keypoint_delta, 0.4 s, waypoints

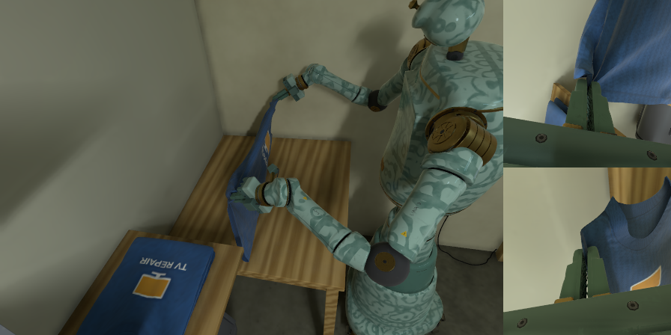R 27 696 1292, -86 50 5, 50 86 -10, 4. L -135 696 683, -74 49 46, 49 86 -13, 3. Base. Camera 1042, -8 64 76, 99 12 0

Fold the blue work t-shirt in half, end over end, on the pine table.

R541536490502508499509514497 L539537489510513498504506500
